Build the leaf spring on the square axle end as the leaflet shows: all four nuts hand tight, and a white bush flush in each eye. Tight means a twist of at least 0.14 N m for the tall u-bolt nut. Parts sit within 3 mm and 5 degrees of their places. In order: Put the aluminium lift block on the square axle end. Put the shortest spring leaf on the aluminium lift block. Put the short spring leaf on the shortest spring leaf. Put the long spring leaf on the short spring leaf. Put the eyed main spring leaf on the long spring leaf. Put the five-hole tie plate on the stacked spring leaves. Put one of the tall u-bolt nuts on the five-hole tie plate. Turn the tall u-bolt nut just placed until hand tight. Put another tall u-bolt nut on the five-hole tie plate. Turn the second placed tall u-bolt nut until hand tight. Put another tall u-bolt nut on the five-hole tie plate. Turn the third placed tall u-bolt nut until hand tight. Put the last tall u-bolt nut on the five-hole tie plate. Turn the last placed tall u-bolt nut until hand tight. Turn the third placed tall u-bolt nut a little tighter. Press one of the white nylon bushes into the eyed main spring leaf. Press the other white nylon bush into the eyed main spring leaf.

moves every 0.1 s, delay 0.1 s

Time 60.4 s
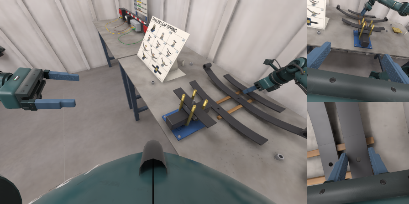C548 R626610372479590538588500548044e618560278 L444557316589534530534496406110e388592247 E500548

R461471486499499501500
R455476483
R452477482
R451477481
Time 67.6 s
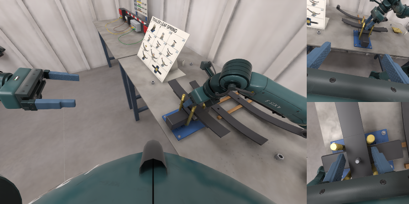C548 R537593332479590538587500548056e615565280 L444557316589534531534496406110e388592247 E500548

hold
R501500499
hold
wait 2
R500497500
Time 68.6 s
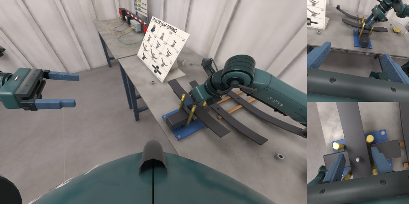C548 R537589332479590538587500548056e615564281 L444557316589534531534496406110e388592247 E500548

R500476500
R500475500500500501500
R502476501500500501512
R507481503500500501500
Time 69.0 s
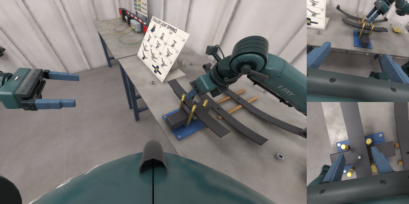C548 R538579332479590538587500548057e614561284 L444557316589534531534496406110e388592247 E500548

R512486505500500501500
R518492507500500502500
R523497509500500503500
R530503512500500503500
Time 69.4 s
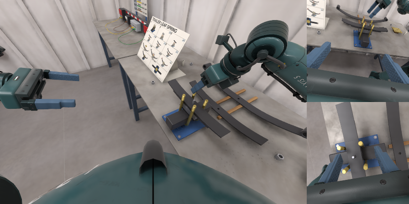C548 R544574334477589538587502548068e616557282 L444557316589534531534496406110e388592247 E500548

R536507514501500502500
R541515515501500502500
R543523515501500501500
R542533514502500499500
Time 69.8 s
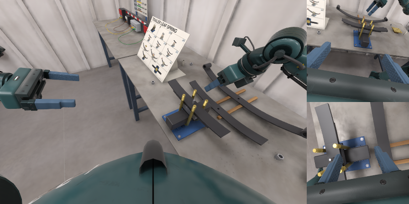C548 R560579341473588538587505548068e624556271 L444557316589534531534496406110e388592247 E500548

R539540511502500498500
R532541508502500497500
R525536506501500497500
R516526503501500497500
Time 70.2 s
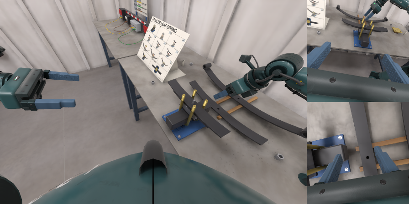C548 R574595345475588540587502549068e628556260 L444557316589534531534496406110e388592247 E500548

R510516502
R505508501
hold
hold
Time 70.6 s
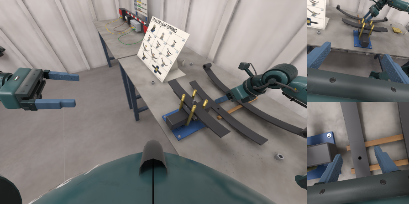C548 R578602346477588541587500549068e629556258 L444557316589534531534496406110e388592247 E500548

hold
hold
hold
R499499500
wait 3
R500507499
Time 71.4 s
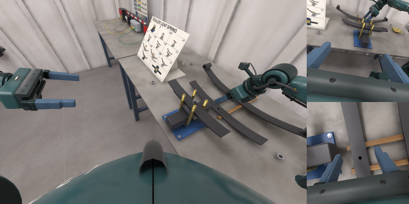C548 R578601346477588541587500549068e629556258 L444557316589534531534496406110e388592247 E500548

R500514498
R500522497
R500527498
R500526498
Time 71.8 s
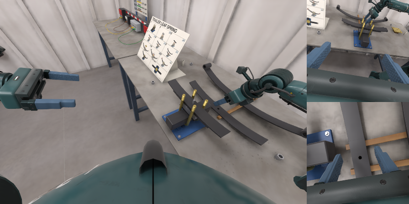C548 R578607345477588541587500549068e629557257 L444557316589534531534496406110e388592247 E500548

R500521499
R500514500
R500509500
R500504500
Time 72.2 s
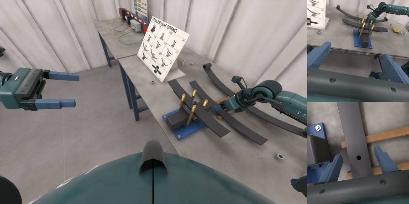C548 R578616345477588541587500549068e628560256 L444557316589534531534496406110e388592247 E500548

hold
hold
R500500500500500499460
R500500500500500499460
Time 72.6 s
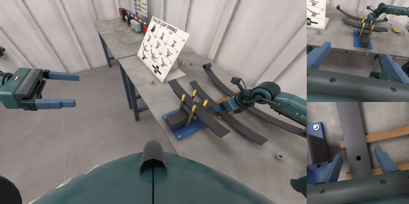C548 R578617345477588541587500549067e628560256 L444557316589534531534496406110e388592247 E500548

R500500500500500500460
R500500500500500500460
R500500500500500500460
R500500500500500500490
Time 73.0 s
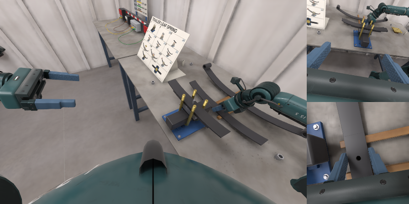C548 R578617345477588541587500549044e628561256 L444557316589534531534496406110e388592247 E500548

R500498500500500500490
R500494500500500500490
R500486500
R499474501
R496464501501501501500
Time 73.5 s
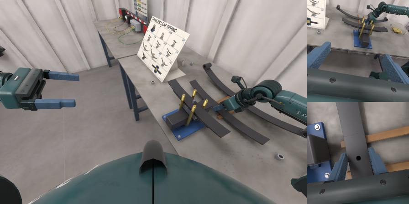C548 R578614344478589540587500549044e628560256 L444557316589534531534496406110e388592247 E500548

R494454501
R489450499
R484450498
R477454495501500501500
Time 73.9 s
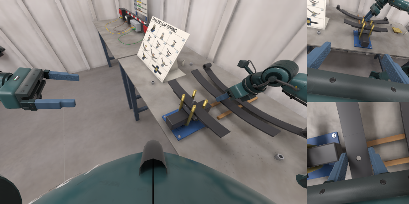C548 R575596344478589540588500548044e629556258 L444557316589534531534496406110e388592247 E500548

R471456493
R466461490501500501500e492499521
R462467488e490499524
R459475486e488500526
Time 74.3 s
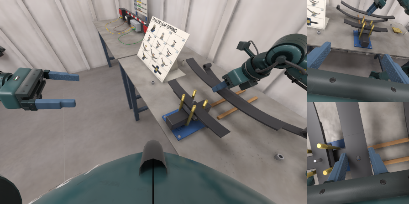C548 R562579341478588541588500547044e626556266 L444557316589534531534496406110e388592247 E500548

R456483484e483504529
R458491484500498501500
R462498485500498500500
R471501488
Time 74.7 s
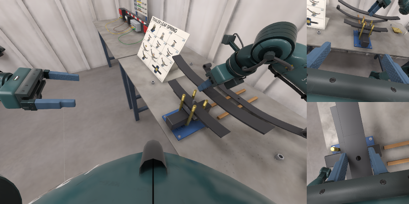C548 R545574334477588541588500548044e619557278 L444557316589534531534496406110e388592247 E500548

R481501492
R491500495
hold
hold
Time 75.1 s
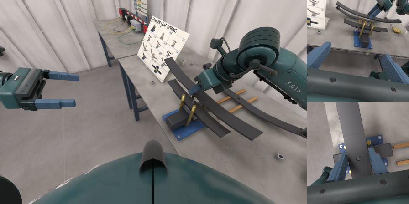C548 R537575331478588541588500548044e614559284 L444557316589534531534496406110e388592247 E500548

hold
R500500500
R500504500
R500507499
R500507499
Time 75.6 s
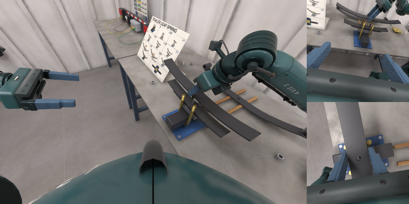C548 R537577332477588541588500548044e614560284 L444557316589534531534496406110e388592247 E500548

R500505499
R500502499
R500500499
hold
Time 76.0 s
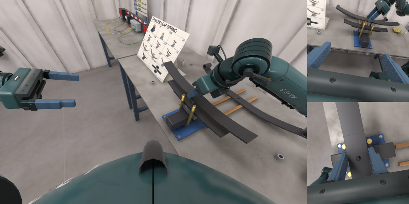C548 R537580331477588541587500548044e614561282 L444557316589534531534496406110e388592247 E500548

hold
hold
R501499499
R501502499
R500506499
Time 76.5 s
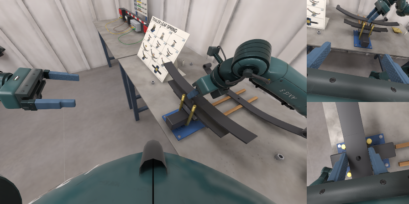C548 R537581331477588541587500548044e615561282 L444557316589534531534496406110e388592247 E500548

R500509499
R500510499
R501511499
R501511499
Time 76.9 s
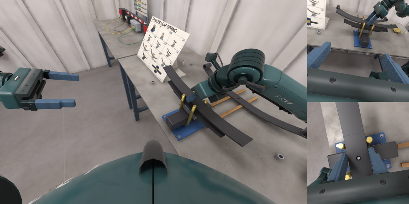C548 R537585332477588541587500548044e615563280 L444557316589534531534496406110e388592247 E500548

R500511499
R500507499
R500504499
hold
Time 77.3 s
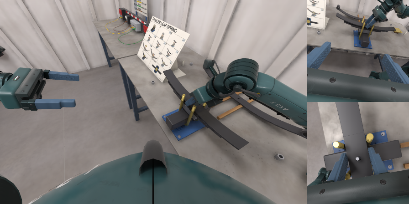C548 R537590331477588541588500548044e616565278 L444557316589534531534496406110e388592247 E500548

hold
hold
R500501500501500500512
hold
hold
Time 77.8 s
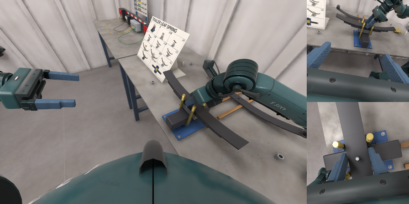C548 R537591332477588541588500548048e616565278 L444557316589534531534496406110e388592247 E500548

hold
hold
hold
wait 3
R500495500
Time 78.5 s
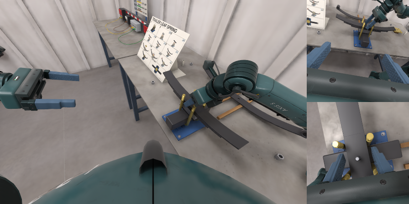C548 R537591331477588542587500548056e616566278 L444557316589534531534496406110e388592247 E500548

R500488500
R500478500
R502470502
R511469506499500501500
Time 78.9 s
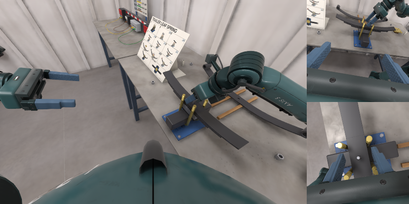C548 R538584331477588542587500548056e615564280 L444557316589534531534496406110e388592247 E500548

R522472511499500501512
R535484517499500501500
R545497522
R552508525500500501500
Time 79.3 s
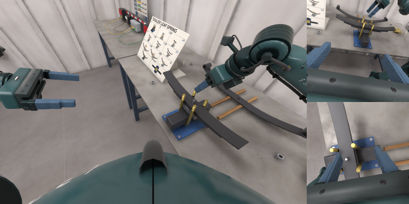C548 R549575337476588540588502548068e619558278 L444557316589534531534497406110e388592247 E500548

R554513525500500501500
R555518525
R555522524
R554524523
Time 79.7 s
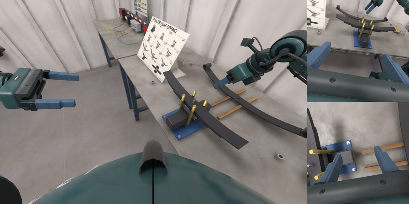C548 R572582349475588540587503548068e626556267 L444557316589534531534496406110e388592247 E500548

R553525522501499499500
R553527522502499499500
R552527521503500499500
R547524518503501499500
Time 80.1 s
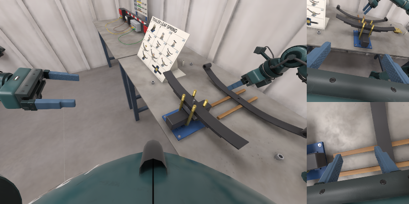C548 R595593358475588541587502549068e627556263 L444557316589534531534496406110e388592247 E500548

R540520514
R528514510
R516509507501500499500
R507504503
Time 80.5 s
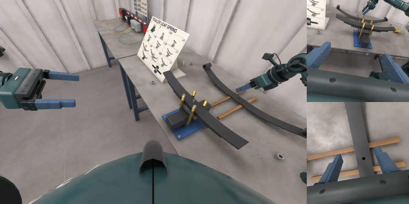C548 R610601364475587543587501549068e626558264 L444557316589534531534496406110e388592247 E500548

R502501501
hold
hold
R500506498
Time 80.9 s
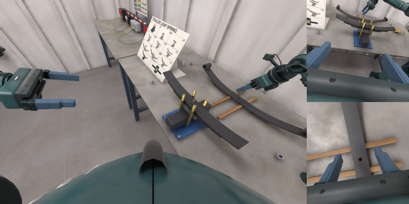C548 R611601365476587543587500549068e626559265 L444557316589534531534496406110e388592247 E500548

R500514496
R501522495
R501526496
R501527497
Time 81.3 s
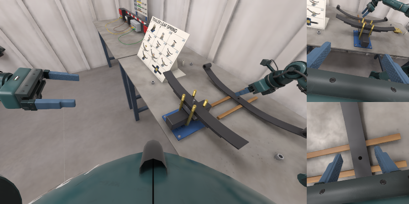C548 R612608363476587543587500549068e626560264 L444557316589534531534496406110e388592247 E500548

R501522499
R500515500
R500509500
R500504500
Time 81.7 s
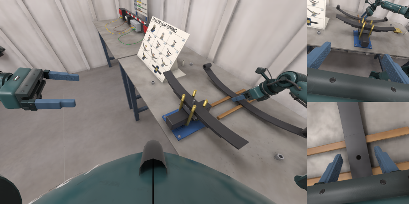C548 R612617363476587543587500549068e625563263 L444557316589534531534496406110e388592247 E500548

hold
hold
R500500500
R500500500500500500460
R500500500500500500460
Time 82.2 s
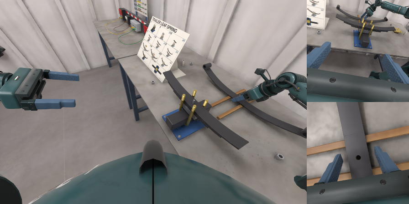C548 R612617363476587543587500549067e625563263 L444557316589534531534496406110e388592247 E500548

R500500500500500500460
R500500500500500500460
R500500500500500500460
R500500500500500500490
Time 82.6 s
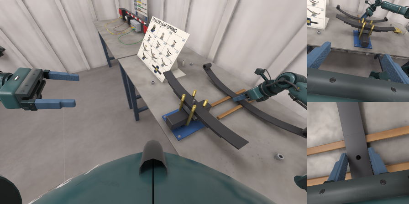C548 R612617363476587543587500549044e625563263 L444557316589534531534496406110e388592247 E500548

R500499500500500500490
R500496500500500500490
R500490500
R500480500
R500471501
R500470501
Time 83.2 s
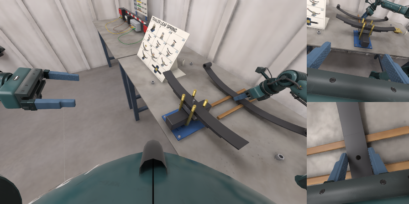C548 R611614362476587542587500549044e625562263 L444557316589534530534496406110e388592247 E500548

R499476499
R500484499
hold
hold
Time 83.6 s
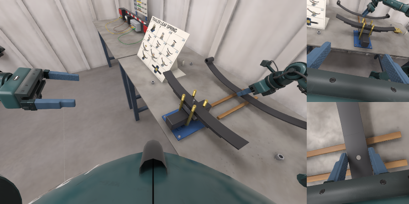C548 R611608362476587543587500549044e626560263 L444557316589534531534496406110e388592247 E500548

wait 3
R500494498
R499494498
hold
hold
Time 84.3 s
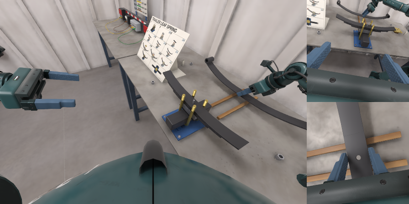C548 R611608362476587543587500549044e626560262 L444557316589534530534496406110e388592247 E500548

hold
R500494499e502494499
Re504488499
R500494499501501500500e505484499
Re505483499
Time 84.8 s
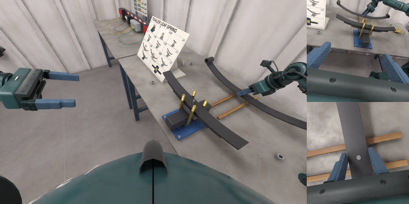C548 R611608362476587543587500549044e627558262 L444557316589534530534496406110e388592247 E500548

R500494498501500501500e504485500
Re503486501
R501494499e503485502
Re503483502
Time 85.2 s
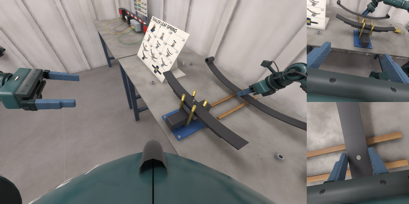C548 R611608362475587544587501549044e628553262 L444557316589534530534496406110e388592247 E500548

Re502486502
R499493499e501489503
Re502483501
Re501485503
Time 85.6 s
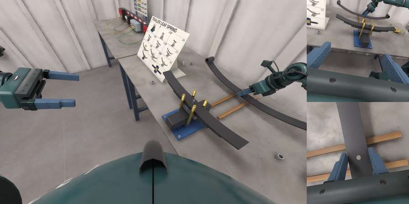C548 R611608362475587543587501549044e629547263 L444557316589534530534496406110e388592247 E500548

Re501490500
R499493500
hold
hold
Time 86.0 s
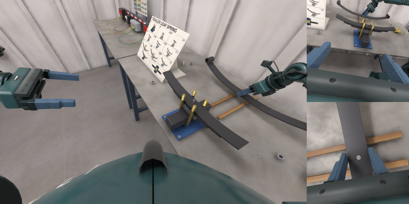C548 R611608362476587543587500549044e629543264 L444557316589534531534496406110e388592247 E500548

hold
hold
R496491496500498500500
R491487492499496501500
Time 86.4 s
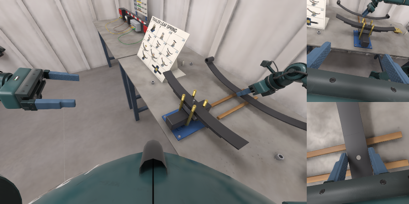C548 R611608362476587543587500549044e629543264 L444557316589534530534496406110e388592247 E500548

R482481487498492501500
R475476482497489501500
R466471479497487501500
R461467479498487501500
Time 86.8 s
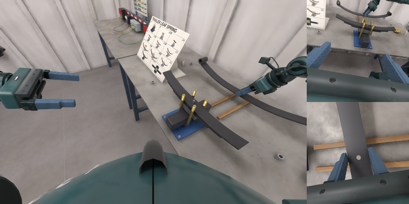C548 R603601356470588535580503560044e630541262 L444557316589534530534496406110e388592247 E500548

R457465481498488502500
R455466484499490502500
R453468489501492502500
R452470491501493502500e498494509
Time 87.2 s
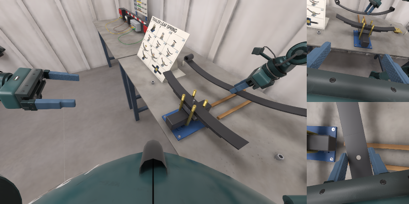C548 R585588349463589528569506572044e630539261 L444557316589534530534496406110e388592247 E500548

R451471492502493503500e494493513
R449473493502494503500e493492515
R449476494503495502500e492493518
R449478496503496501500e488494524
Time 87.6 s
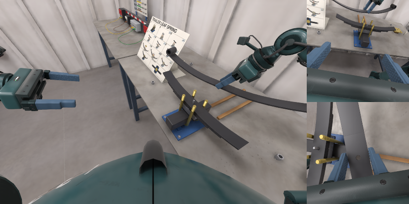C548 R564578346459587526563506577044e628537266 L444557316589534530534496406110e388592247 E500548

R448481496502496501500e486493526
R448483496502497501500e484492527
R447487495502497501500e481494529
R447489495502497501500e479493529
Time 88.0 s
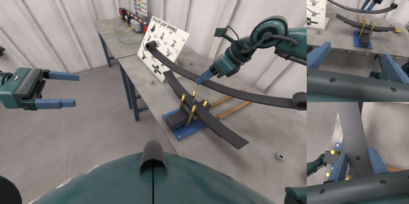C548 R541572344458587527560504580044e622534277 L444557316589534531534496406110e388592247 E500548

R447492494501496500500e474492531
R447494494501496500500e471494531
R447497493501497500500e468494530
R448498492501497500500e466493528
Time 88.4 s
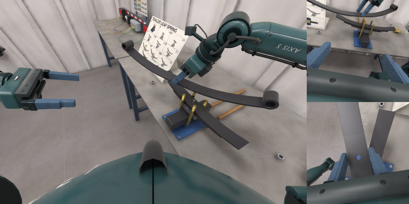C548 R518571342458587527557503582044e611531291 L444557316589534531534496406110e388592247 E500548

R448499491501497500500e462494527
R448499490501497500500e460495525
R449500490501497500500e459496522
R450500489501496500500e458496519
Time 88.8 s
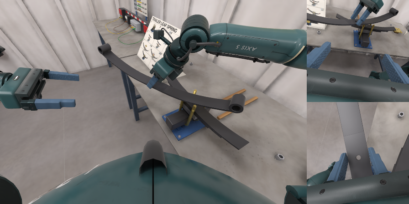C548 R496573338458587526555501584044e595529303 L444557316589534531534496406110e388592247 E500548

R455499490e461496515
R462498491502498501500e466498511
R474497494502498501500e478497506
R485496496e486498503
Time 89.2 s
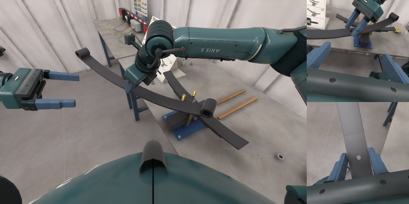C548 R477575334457587526552500586044e578528310 L444557316589534531534496406110e388592247 E500548

R495495499e494499501
Re499499500
hold
hold
